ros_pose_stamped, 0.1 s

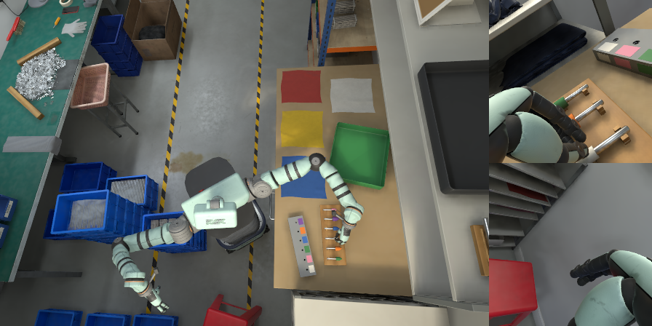R 378 -423 197, 0 0 -100, 100 0 0, 81, tips 13 -10 103, 18 89 104, 3 90 105. L 536 439 48, -12 -25 -96, -87 50 -2, 0, tips 13 -34 104, 18 -46 105, 3 -46 105. Base. Camera 565 115 1592, -38 7 -92, 47 87 -13
right_pose: {position: {x: 0.3783, y: -0.4233, z: 0.1972}, orientation: {x: -0.707, y: -0.707, z: 0.000, w: 0.001}}
right_gripper: {position: 0.0806}
right_thumb: {thumb_x: 0.0126, thumb_y: -0.0103, thumb_z: 0.1033}
right_index: {index_x: 0.0178, index_y: 0.0890, index_z: 0.1043}
right_middle: {middle_x: 0.0034, middle_y: 0.0896, middle_z: 0.1053}
left_pose: {position: {x: 0.5361, y: 0.4390, z: 0.0480}, orientation: {x: 0.494, y: -0.858, z: 0.080, w: 0.114}}
left_gripper: {position: 0.0000}
left_thumb: {thumb_x: 0.0127, thumb_y: -0.0339, thumb_z: 0.1038}
left_index: {index_x: 0.0177, index_y: -0.0459, index_z: 0.1052}
left_middle: {middle_x: 0.0035, middle_y: -0.0461, middle_z: 0.1050}
base: {forward: 0.0000, left: 0.0000, turn_left: 0.000}

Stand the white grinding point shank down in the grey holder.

right_pose: {position: {x: 0.3782, y: -0.4235, z: 0.1971}, orientation: {x: -0.707, y: -0.707, z: 0.000, w: 0.002}}
left_pose: {position: {x: 0.5356, y: 0.4385, z: 0.0437}, orientation: {x: 0.494, y: -0.862, z: 0.076, w: 0.084}}
left_gripper: {position: 0.0112}
left_thumb: {thumb_x: 0.0126, thumb_y: -0.0266, thumb_z: 0.1039}
left_index: {index_x: 0.0177, index_y: -0.0521, index_z: 0.1052}
left_middle: {middle_x: 0.0035, middle_y: -0.0521, middle_z: 0.1049}
